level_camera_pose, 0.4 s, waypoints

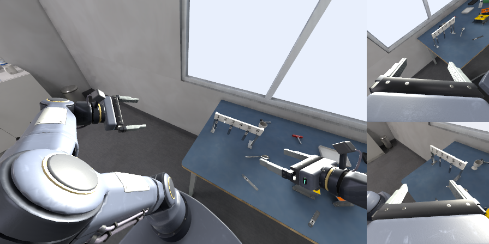R 324 391 209, -33 58 75, 93 7 36, 110. L -181 327 369, 72 46 52, 35 42 -84, 110. Base. Camera 682, 0 72 70, 100 0 0
R581598302467558575593507536110 L455582342572546552535542416110 B500500500

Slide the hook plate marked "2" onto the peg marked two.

R582612316482561577598506518070
